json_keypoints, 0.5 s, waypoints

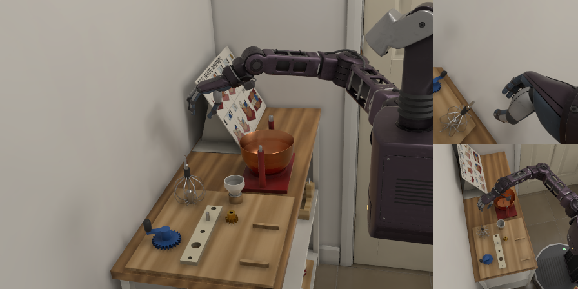R 585 -287 275, 34 14 -93, 86 35 37, 34, tips 13 16 104, 17 63 105, 3 62 105, -11 63 102, -23 64 92. Base. Camera 102 884 806, 32 -84 -45, -94 -31 -9
{"arm": {"points": [544.8, -304.0, 387.0, 562.0, -296.0, 265.5, 608.2, -277.4, 285.1], "thumb": [12.6, 16.4, 103.9], "index": [17.3, 62.6, 105.0], "middle": [2.9, 62.5, 105.1], "ring": [-10.7, 63.2, 102.0], "little": [-22.8, 64.5, 92.2]}, "base": [0.0, 0.0, 0.000]}

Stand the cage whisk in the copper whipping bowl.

{"arm": {"points": [534.8, -294.4, 378.3, 546.2, -296.2, 255.9, 588.9, -267.9, 271.1], "thumb": [12.7, 16.2, 103.9], "little": [-22.9, 64.6, 92.2]}}
